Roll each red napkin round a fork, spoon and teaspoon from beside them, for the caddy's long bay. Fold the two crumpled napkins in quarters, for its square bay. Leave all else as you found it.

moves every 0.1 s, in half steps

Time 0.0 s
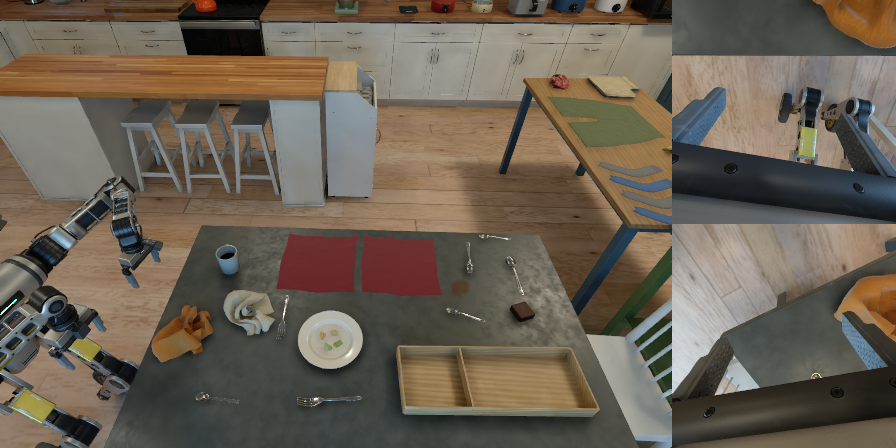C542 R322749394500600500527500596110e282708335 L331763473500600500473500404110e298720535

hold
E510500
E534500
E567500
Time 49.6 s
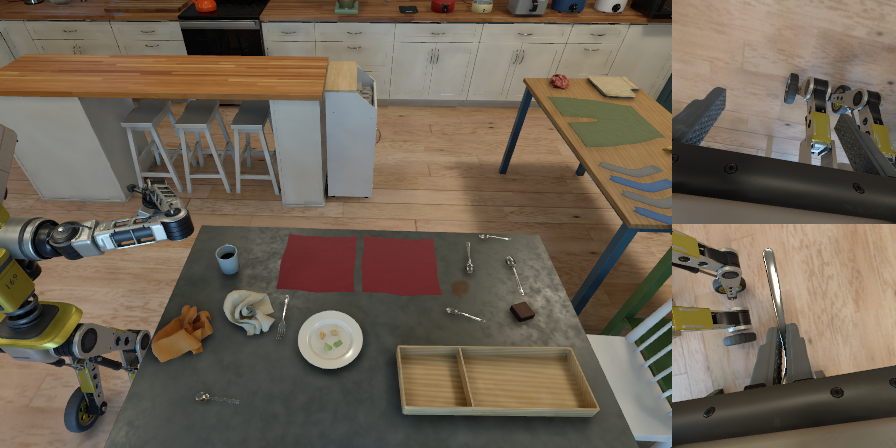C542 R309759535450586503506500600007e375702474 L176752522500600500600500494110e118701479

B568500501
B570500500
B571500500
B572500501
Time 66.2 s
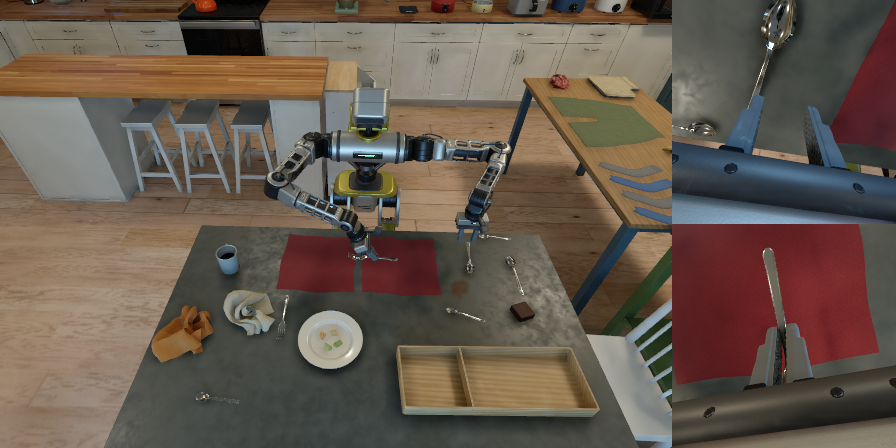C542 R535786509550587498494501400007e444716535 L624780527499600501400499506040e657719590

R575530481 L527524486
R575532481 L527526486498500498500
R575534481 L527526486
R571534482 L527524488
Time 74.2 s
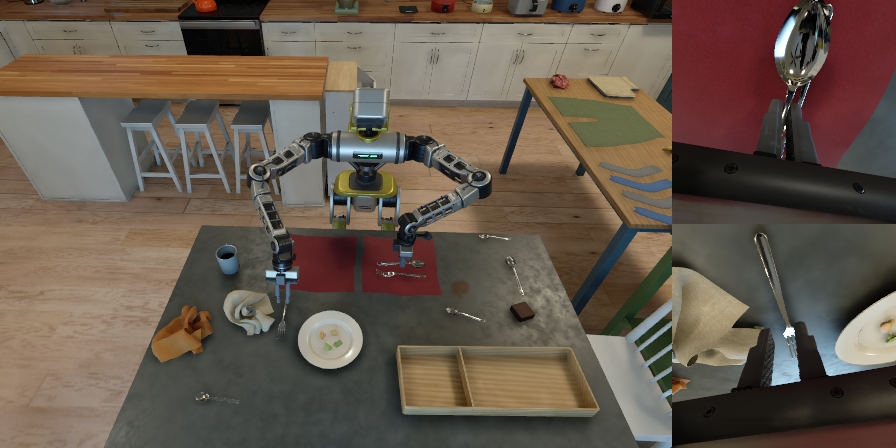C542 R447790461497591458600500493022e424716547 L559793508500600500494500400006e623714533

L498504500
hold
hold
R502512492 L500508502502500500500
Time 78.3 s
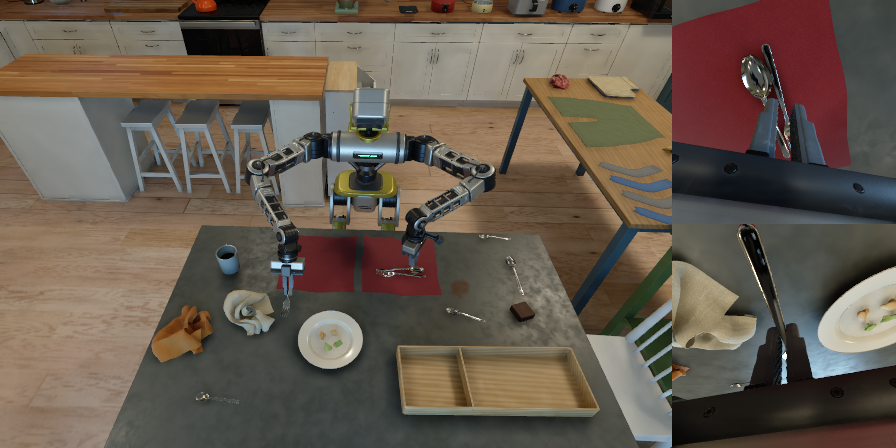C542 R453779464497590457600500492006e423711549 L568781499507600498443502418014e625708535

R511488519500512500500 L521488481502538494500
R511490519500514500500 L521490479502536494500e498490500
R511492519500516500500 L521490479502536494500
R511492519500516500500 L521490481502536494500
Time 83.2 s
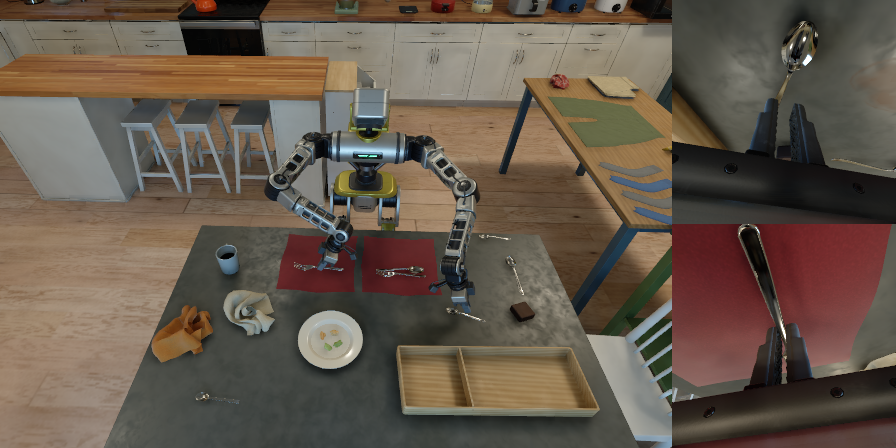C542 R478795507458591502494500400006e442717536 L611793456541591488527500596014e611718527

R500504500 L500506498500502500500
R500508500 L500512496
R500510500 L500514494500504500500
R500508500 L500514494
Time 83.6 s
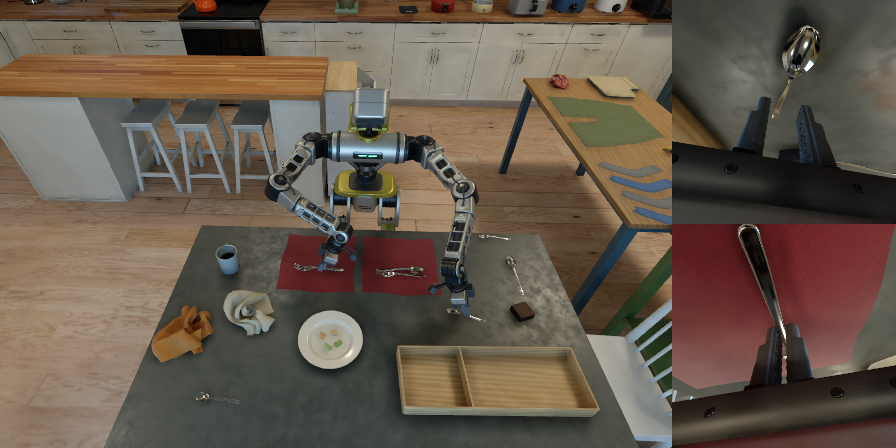C542 R478797507458591502494500400006e443718536 L611795455540591488529500596028e610720526

R500508500502500500500 L502514496500502500500
R500510500 L502516496500502500500
R500510500 L500516496500502500500
R498508500 L500516498
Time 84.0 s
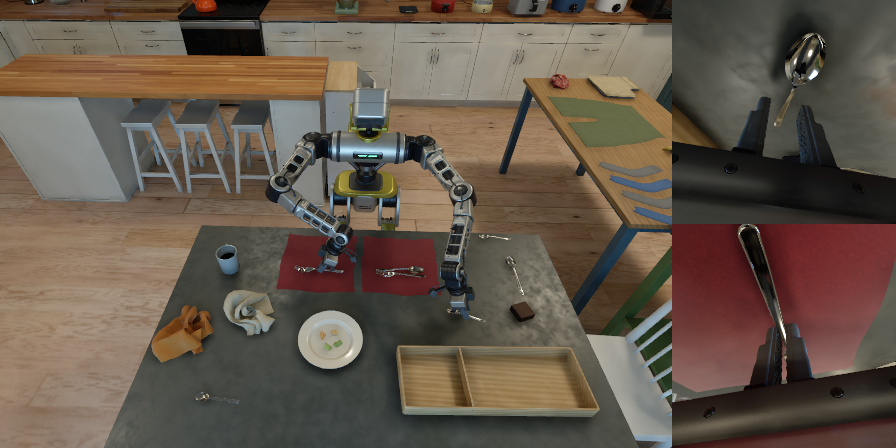C542 R479799507458591503494501400006e443719535 L611798454540591487531500595028e608722526

R498508500 L500516500
R500510500 L500516500
hold
L500502500
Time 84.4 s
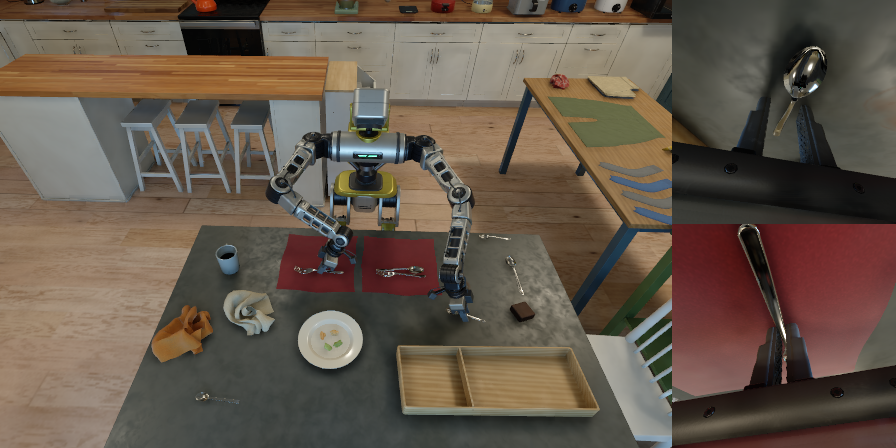C542 R478800507458591503494501400006e443720535 L611801454540591487531500595028e607724526

hold
R500500500
R500500500500500500513 L500500500500500500494
hold
L500500500500500500494
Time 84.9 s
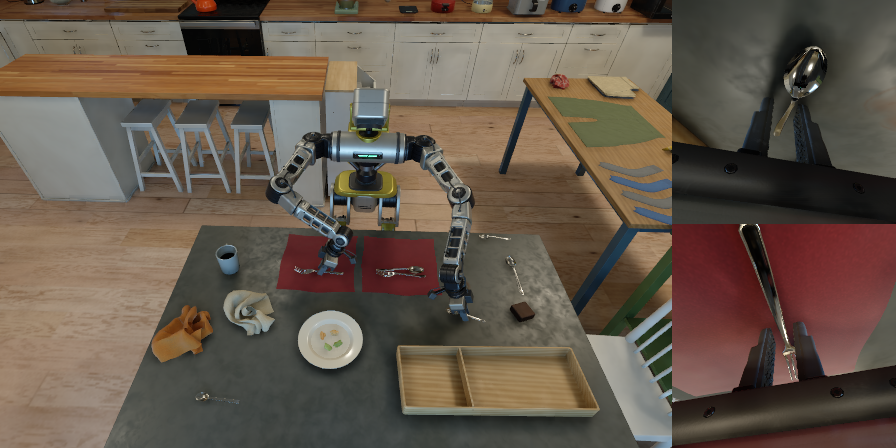C542 R478800507458591503494501400019e443720535 L611801454540591487531500595022e607724526

hold
L502500500500500500494
hold
L500500502500500500497
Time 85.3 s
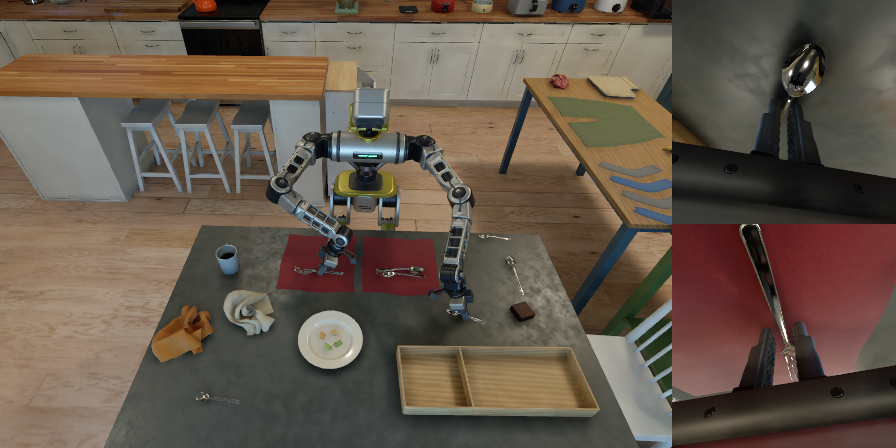C542 R478800507458591503494501400019e443720535 L612801454540591487531500595009e607724526

hold
L500500500500500500497
hold
hold
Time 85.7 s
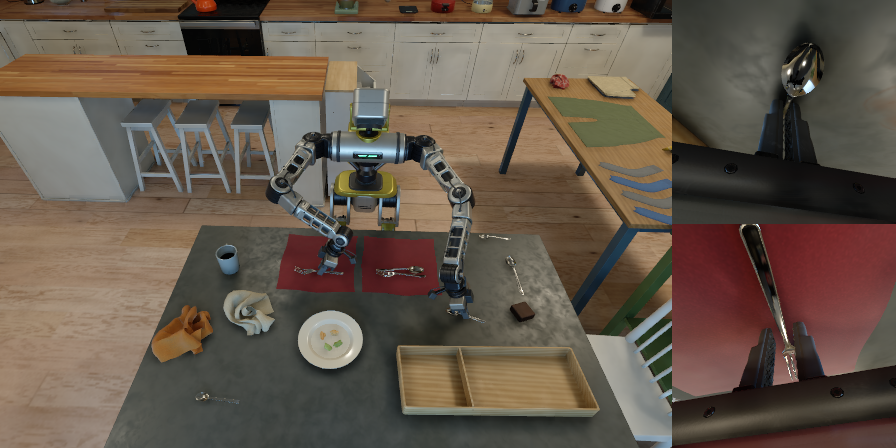C542 R478800507458591503494501400019e443720535 L612801454540591487531500595004e607724526

L500500500500500500504
hold
hold
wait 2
R500490500e504490498 L496484502
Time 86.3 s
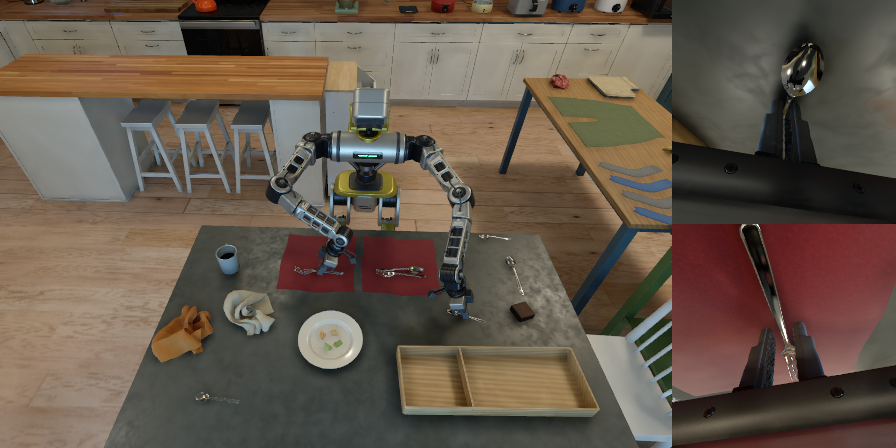C542 R478800507458591503494501400019e443720535 L611801454540591487531500595005e607724526

R498478500e502480498 L492464506
R498468498e496480500 L481448517500498500500
R496464498 L466446530
R494466496 L454450539500496500500e516450507
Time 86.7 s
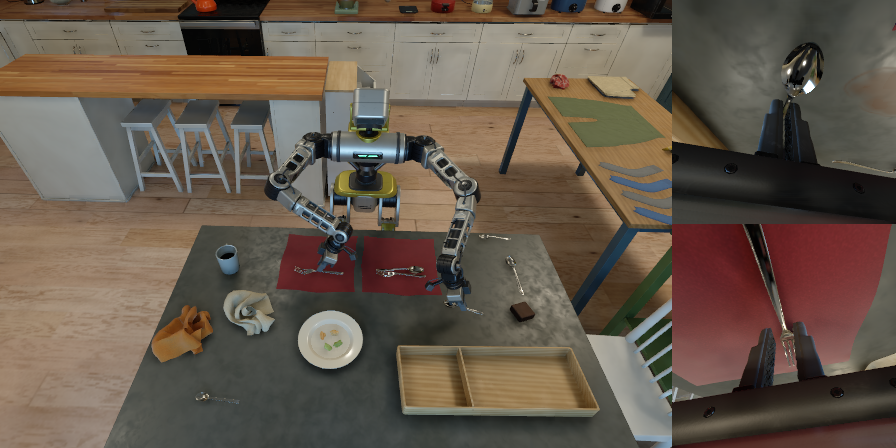C542 R478794507458591503494501400019e442716536 L607792458540591487530500595005e612716527

R494472496500500498500 L447458545500494500500
R494478496500500494500 L443470550502492500500
R494480496499500490500 L443478552502492500500
R496482496499498488500 L441482552500492500500
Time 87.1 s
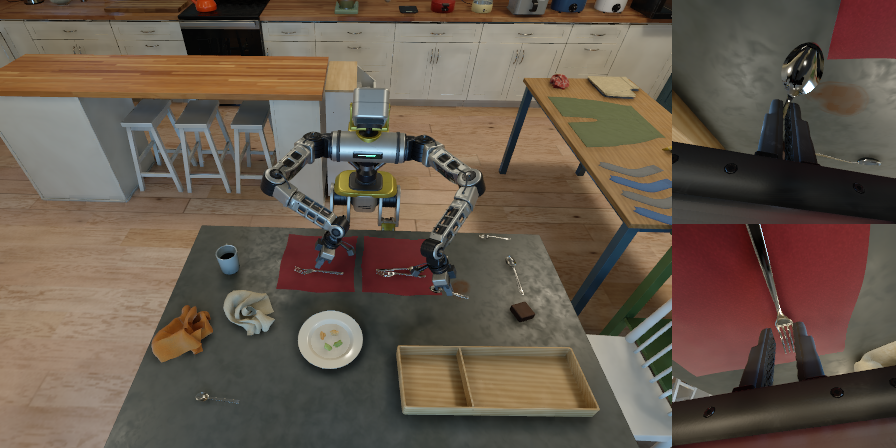C542 R477789506462593503494500400019e438713538 L595784469541590489525500597005e614709528

R496486494499500486500 L439486554500492500500
R496488494499500486500 L437490554502492500500
R496488496499500484500 L437494554502492500500e480488493
R496490496499500484500 L439498552500492500500e475490491
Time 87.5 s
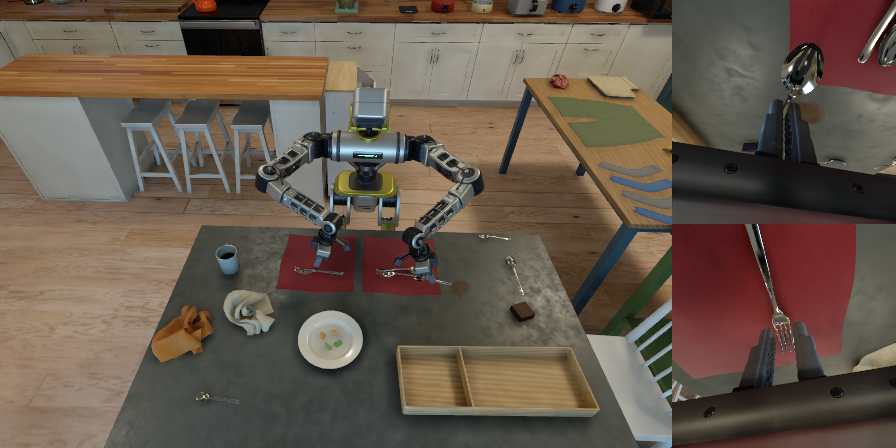C542 R476786505473596502494500400019e433712541 L581782481542590492519500598005e611706527

R496492494499500484500 L439502552500492500500e475496491
R498492494499500484500 L437506554502492502500e473502490
R498494496499500482500 L437510554502492502500e467504488
R498496498499500482500 L441514554500492500500
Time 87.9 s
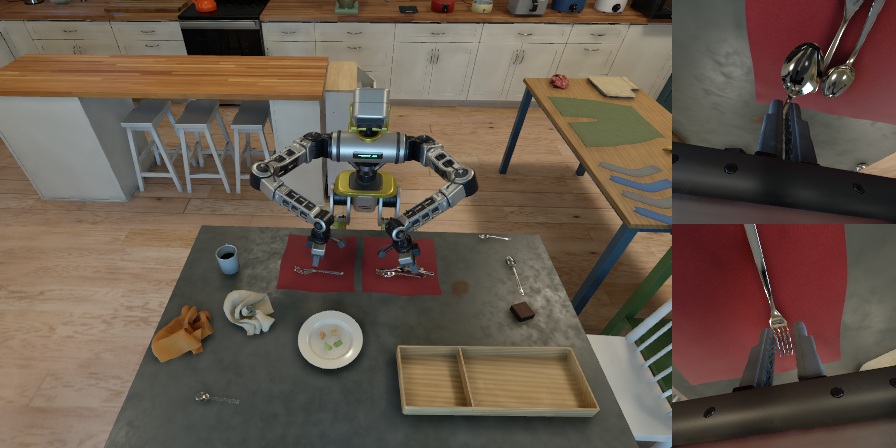C542 R475784504485599501494500400019e427712545 L568783493542591495513500599005e605706525

R496496496499500482500 L441520552500492500500
R498494496499500484500 L443530548500492500500
R498494496499500484500 L449540543500492500500
R498498496499500490500 L466540530
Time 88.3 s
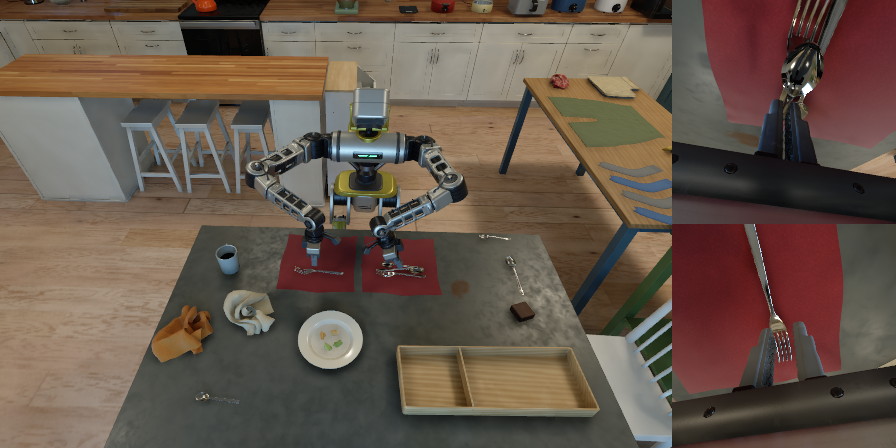C542 R474783503498600500494500400019e422713549 L556789504543590497507500600005e596710523

R498500498 L483536515
L494522504
hold
hold
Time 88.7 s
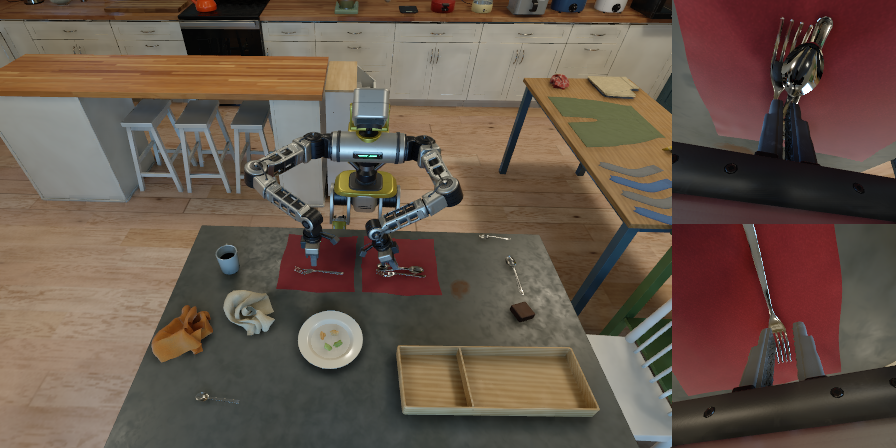C542 R474783503499600500494500400019e421713550 L553794506543590497506500600005e593713522

L500500502
hold
L498506500
L496512498502498502500
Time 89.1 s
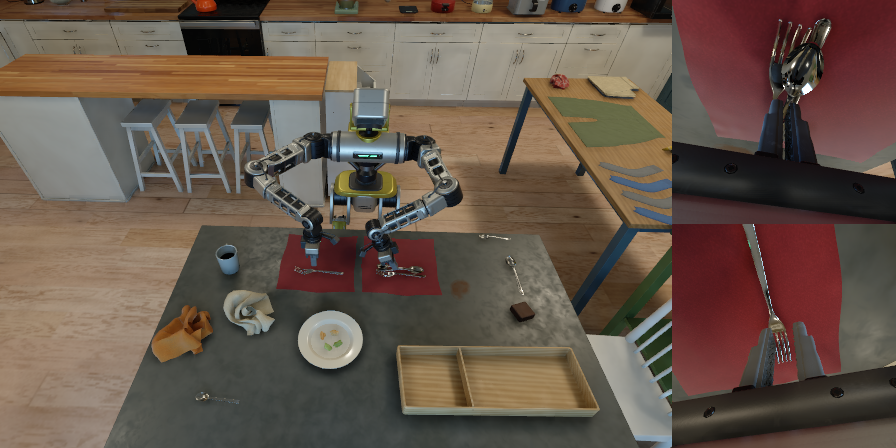C542 R474783503499600500494500400019e421713550 L553795506542590497506500600005e593714522

L494514498
L494512500
hold
hold
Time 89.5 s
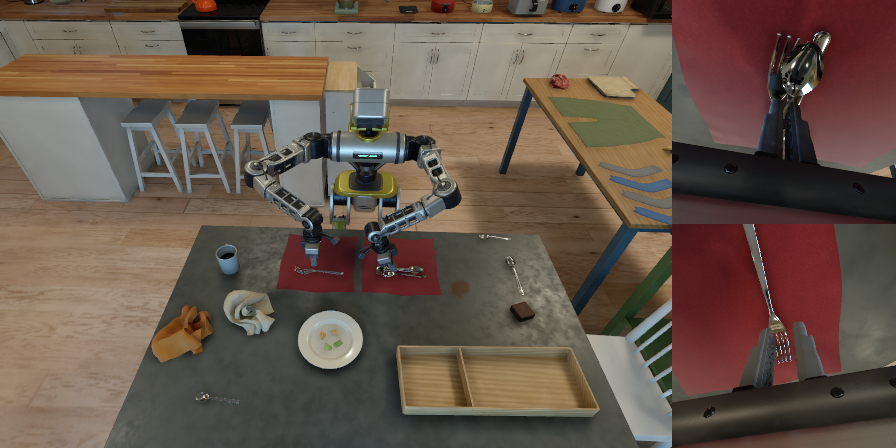C542 R474783503499600500494500400019e421713550 L552797506542591498506499600005e592716522

hold
L500500500500500500511
hold
hold
hold
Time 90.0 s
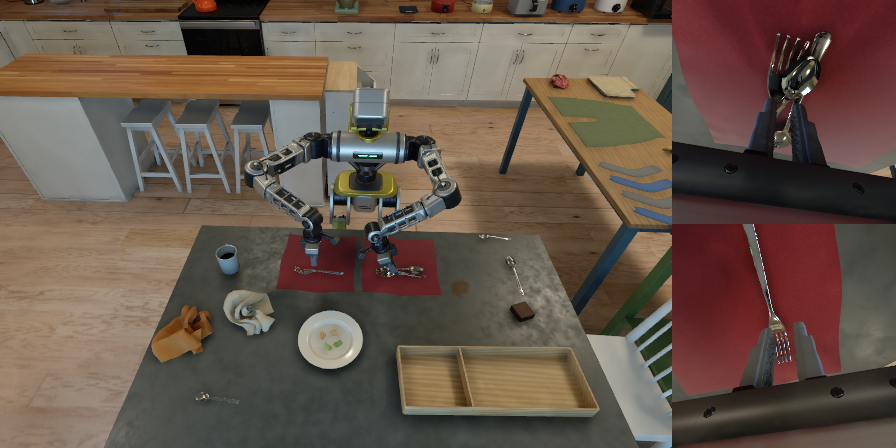C542 R474783503499600500494500400019e421713550 L552797506542591498506499600016e592716522

hold
hold
hold
hold
R502500500500500500510 L502484498
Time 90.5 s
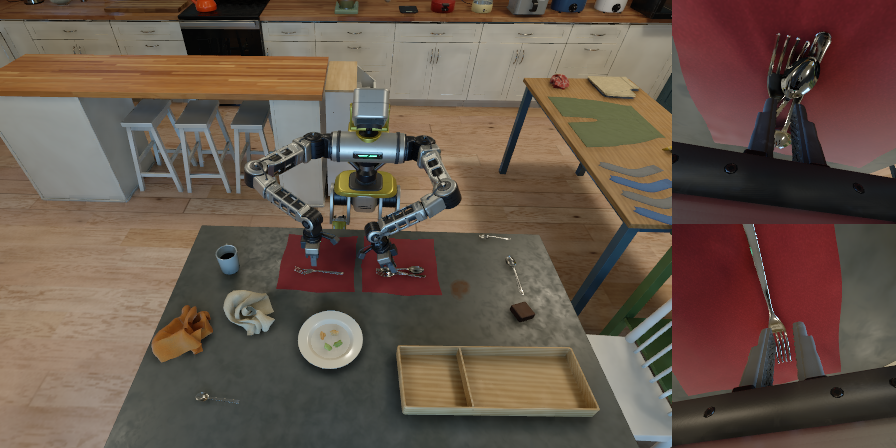C542 R474783503499600500494500400019e421713550 L552797506542591498506499600016e592716522

R510500497 L506466496e512472503
R531502490 L519452485500500502500e526462506
R551506483 L534450474500500506500
R567508478 L542462469501500512500
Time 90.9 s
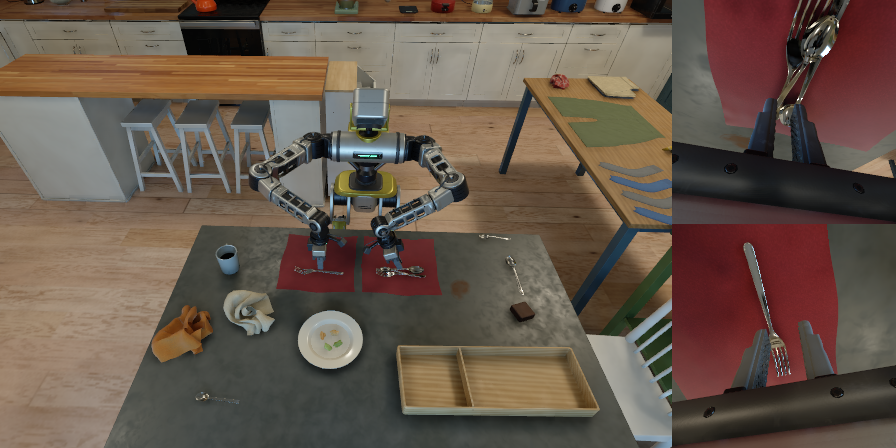C542 R482784500499600500494500400029e426714545 L557787502539592498506500600016e598709523

R573510478 L544478467501500516500
R575510477 L542490465499500518500
R573512478500500498500 L540498467499500520500
R573512480 L540504469501500520500
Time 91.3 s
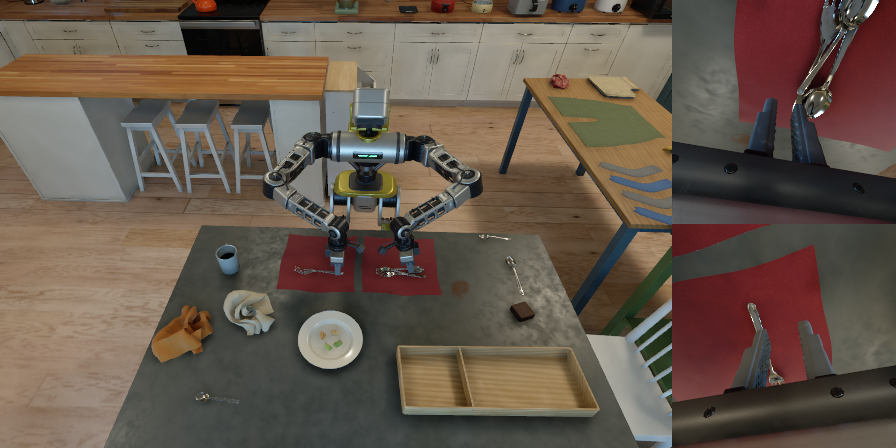C542 R498786495500600500494500400029e440716537 L567785495525597499506500600016e611708527

R575512479 L538508470501500520500
R575514479 L534512470501500520500
R575516479 L532516474501500518500
R575518481 L531520476499500518500
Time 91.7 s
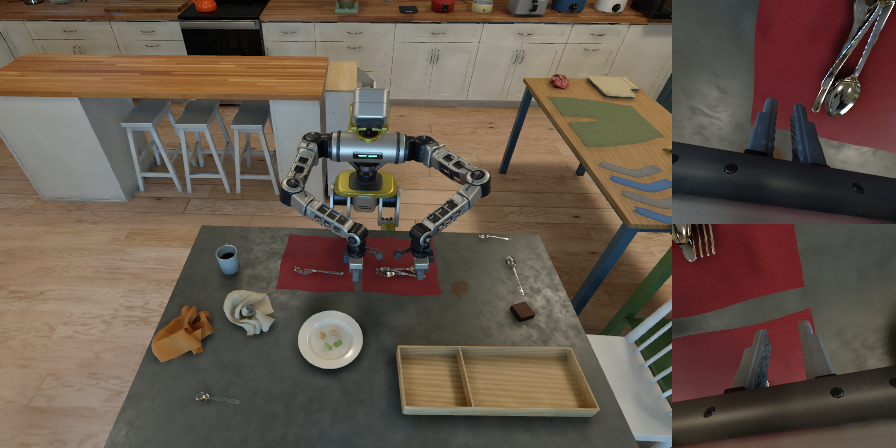C542 R515789490500600500494500400029e455719531 L574788488510599500506500600016e621712532

R573522484 L529524476499500516500
R573524486 L525530480501500514500e517512511
R569524488 L519532485501500512500
R556522493 L511528491
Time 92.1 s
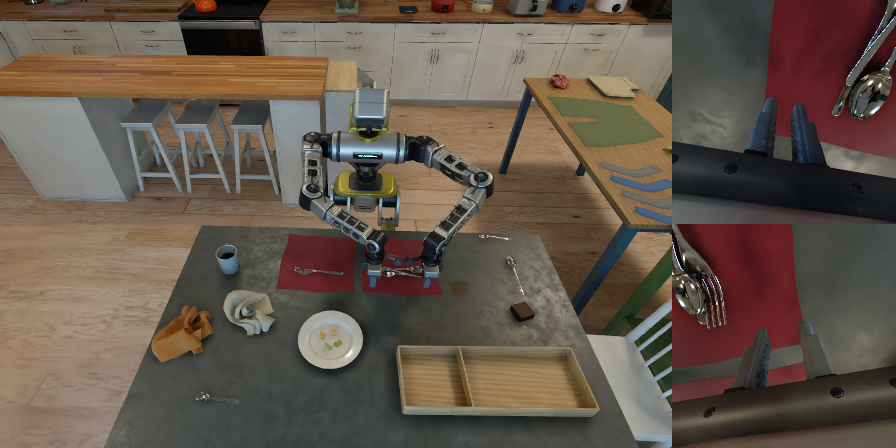C542 R531795487500600500494500400029e473724530 L579794484500600500506500600016e625715534

R538518496 L506522496
R520510497 L500512498
hold
R500500500
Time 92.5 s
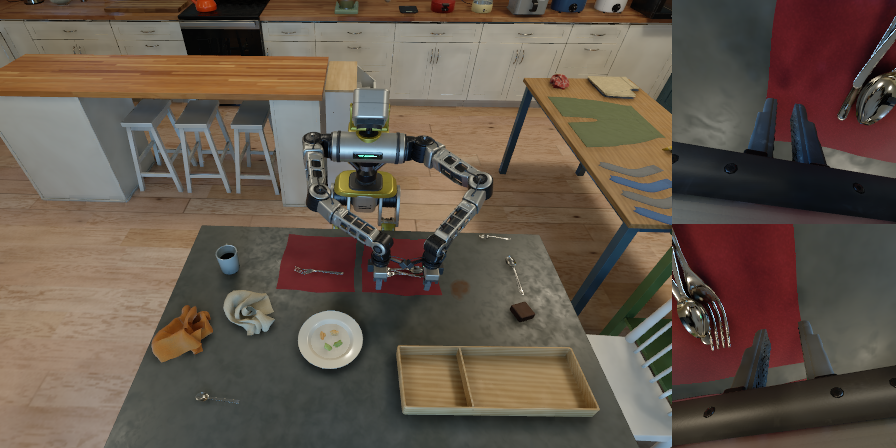C542 R535796487500600500494500400029e479726530 L579797484500600500506500600016e625717534

L500500500
R500502500500502500504 L500500500500500500518
R500506504 L500506500
R500512506 L500512502500502502500
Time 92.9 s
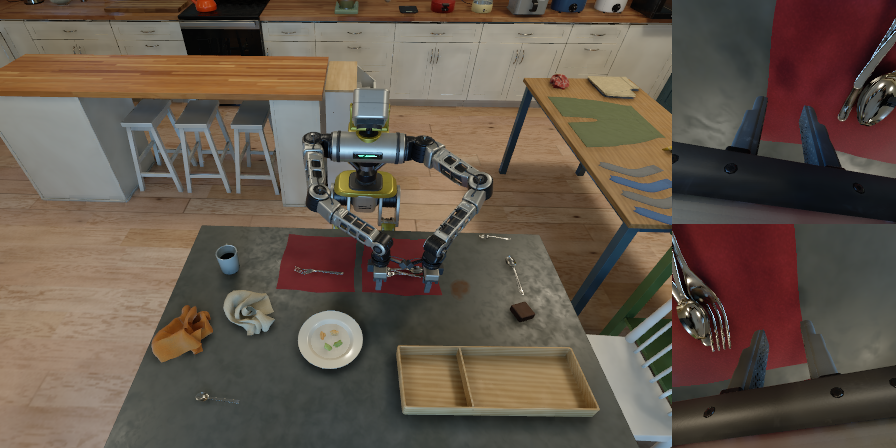C542 R535797487500600500493500400033e479726530 L579797484500600500506500600034e625717534

R498514506 L500514504
R500514508 L500514504
R500514504 L500514502
R500512500 L500512500
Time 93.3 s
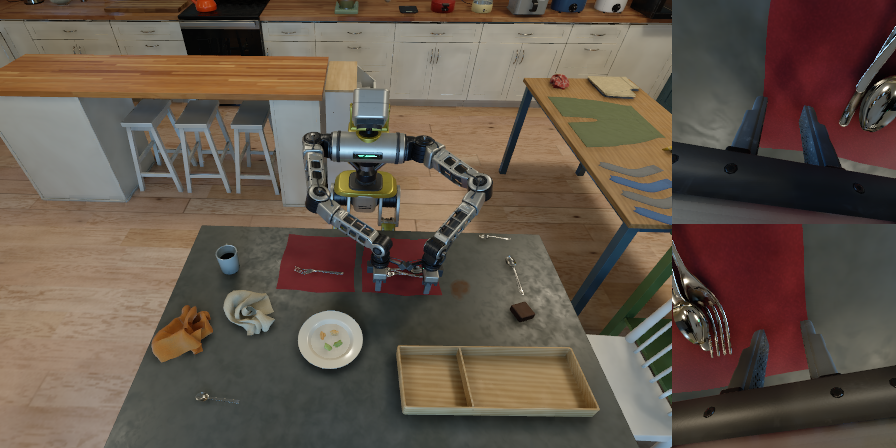C542 R534801488500600500493500400033e479728531 L579801485499600500507500600034e625719534

R500510500 L500510500
R500510500 L500510500
hold
hold
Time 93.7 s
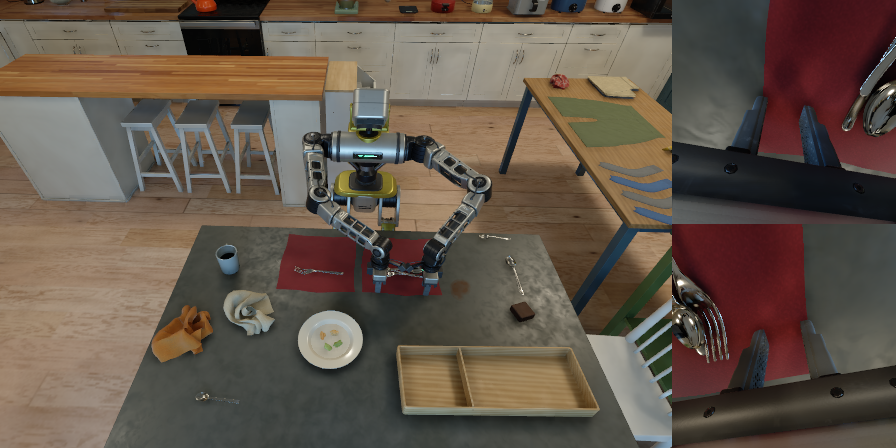C542 R534802488500600500493500400033e479729531 L579802485499600500507500600034e625720534

R500500502
hold
hold
R500502500 L500504500
